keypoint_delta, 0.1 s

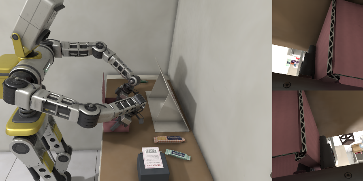R -80 765 861, -61 79 -6, 9 0 -100, 9. L -99 775 1085, -59 81 -5, 8 0 -100, 10. Base. Camera 808, 3 52 85, 100 -6 0

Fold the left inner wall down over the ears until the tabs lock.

R501496498501500496500500505 L500507500495495505496495496 B500500500
